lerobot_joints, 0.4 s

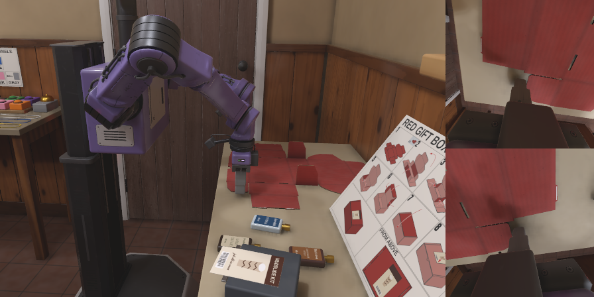R joints 139 40 30 125 -52 -62 74, 408 -203 799, 0 0 -100, 2 -100 0, 0. L joints 78 58 97 125 -62 -110 103, 405 179 800, 0 -1 -100, 1 -100 1, 0. Torso joints 626. Base. Camera 416 -1096 1245, -6 94 -34, 100 7 2
{"right_j1.pos": 139.1, "right_j2.pos": 40.2, "right_j3.pos": 29.9, "right_j4.pos": 125.0, "right_j5.pos": -52.2, "right_j6.pos": -62.3, "right_j7.pos": 74.0, "right_grip.pos": 0, "left_j1.pos": 77.8, "left_j2.pos": 57.9, "left_j3.pos": 96.8, "left_j4.pos": 125.1, "left_j5.pos": -61.7, "left_j6.pos": -110.1, "left_j7.pos": 103.2, "left_grip.pos": 0, "t1.pos": 625.9, "forward.pos": 0.0, "left.pos": 0.0, "turn_left.pos": 0.0}

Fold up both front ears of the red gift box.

{"right_j1.pos": 137.0, "right_j2.pos": 38.1, "right_j3.pos": 30.3, "right_j4.pos": 124.7, "right_j5.pos": -53.8, "right_j6.pos": -59.9, "right_j7.pos": 75.2, "right_grip.pos": 0, "left_j1.pos": 76.8, "left_j2.pos": 56.6, "left_j3.pos": 95.9, "left_j4.pos": 124.6, "left_j5.pos": -63.9, "left_j6.pos": -108.7, "left_j7.pos": 103.4, "left_grip.pos": 0, "t1.pos": 625.8, "forward.pos": 0.0, "left.pos": 0.0, "turn_left.pos": 0.0}
